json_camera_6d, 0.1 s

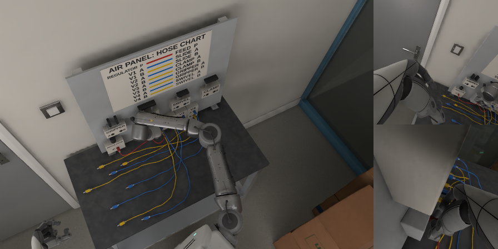R -201 55 1715, -33 29 90, 87 -28 41, 0, tips 18 41 124, 19 62 125, 7 49 67, -11 47 60. L -435 359 1108, 48 -25 84, 82 46 -33, 13, tips 16 -30 122, 18 -72 123, 7 -47 80, -11 -43 71. Base. Camera 1598, 2 -50 -87
{"right": {"position": [-0.201, 0.055, 1.715], "rotation": [-0.367, -0.916, 0.165, 0.871, -0.276, 0.406], "gripper": 0.000, "thumb": [0.018, 0.041, 0.124], "index": [0.019, 0.062, 0.125], "middle": [0.007, 0.049, 0.067], "ring": [-0.011, 0.047, 0.060]}, "left": {"position": [-0.435, 0.359, 1.108], "rotation": [0.302, -0.852, -0.429, 0.823, 0.460, -0.335], "gripper": 0.013, "thumb": [0.016, -0.030, 0.122], "index": [0.018, -0.072, 0.123], "middle": [0.007, -0.047, 0.080], "ring": [-0.011, -0.043, 0.071]}, "base": [0.000, 0.000, 0.000]}

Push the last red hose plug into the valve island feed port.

{"right": {"position": [-0.202, 0.056, 1.715], "rotation": [-0.368, -0.915, 0.167, 0.871, -0.275, 0.408], "gripper": 0.000, "thumb": [0.019, 0.054, 0.116], "index": [0.022, 0.048, 0.116], "middle": [0.007, 0.048, 0.073], "ring": [-0.011, 0.045, 0.065]}, "left": {"position": [-0.435, 0.359, 1.108], "rotation": [0.302, -0.852, -0.429, 0.823, 0.460, -0.335], "gripper": 0.013, "thumb": [0.017, -0.030, 0.123], "index": [0.018, -0.072, 0.123], "middle": [0.007, -0.047, 0.079], "ring": [-0.011, -0.044, 0.070]}, "base": [0.000, 0.000, 0.000]}
